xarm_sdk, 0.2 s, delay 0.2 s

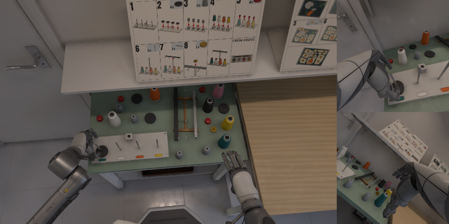R 319 -238 948, 55 0 -84, 83 15 54, 104, tips 9 -10 133, 25 112 135, 7 113 135, -11 113 131. L 492 270 844, 5 -33 -94, -98 -18 1, 40, tips 13 -13 129, 16 -90 130, 7 -47 80, -11 -43 71. Base. Camera 151 -5 1884, 41 -3 -91, -8 -100 0
right.set_servo_cartesian([318.6, -238.3, 947.7, 147.2, 4.6, 97.4])
right.set_gripper_position(850)
right.move_thumb(8.7, -10.0, 133.0)
right.move_index(24.9, 112.3, 134.9)
right.move_middle(6.5, 112.7, 135.3)
right.move_ring(-11.4, 113.1, 131.3)
left.set_servo_cartesian([491.6, 270.3, 844.3, 179.7, -19.5, -79.8])
left.set_gripper_position(325)
left.move_thumb(12.8, -12.5, 128.6)
left.move_index(15.7, -89.5, 129.6)
left.move_middle(7.1, -47.2, 79.9)
left.move_ring(-10.7, -43.1, 70.9)
base.move(0.0, 0.0, 0.0)

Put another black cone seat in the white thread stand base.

right.set_servo_cartesian([318.4, -238.2, 947.8, 147.2, 4.6, 97.4])
right.move_thumb(8.8, -9.9, 133.1)
right.move_index(24.9, 112.2, 134.9)
right.move_middle(6.5, 112.7, 135.4)
right.move_ring(-11.4, 113.0, 131.4)
left.set_servo_cartesian([530.5, 240.9, 864.7, 179.5, -19.6, -79.9])
left.set_gripper_position(342)
left.move_thumb(12.0, -11.1, 130.2)
left.move_index(15.8, -91.1, 131.1)
left.move_middle(7.1, -47.3, 79.5)
